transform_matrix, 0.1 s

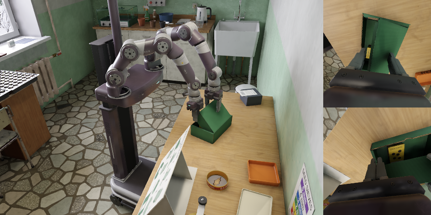R 439 4 121, 9 -3 -100, 26 97 0, 6. L 496 121 145, 1 0 -100, 99 -16 1, 64. Base. Camera 891 -1124 947, -44 73 -52, 87 49 -5
right matrix: -0.961 0.261 0.095 0.439 0.260 0.965 -0.029 0.004 -0.099 -0.003 -0.995 0.121; gripper: 0.006
left matrix: 0.165 0.986 0.008 0.496 0.986 -0.165 0.003 0.121 0.005 0.008 -1.000 0.145; gripper: 0.064
base: 0.000 0.000 0.000

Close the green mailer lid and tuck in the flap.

right matrix: -0.960 0.262 0.095 0.439 0.261 0.965 -0.029 0.004 -0.099 -0.003 -0.995 0.120; gripper: 0.000
left matrix: 0.171 0.985 0.008 0.498 0.985 -0.171 0.003 0.121 0.004 0.007 -1.000 0.144; gripper: 0.054
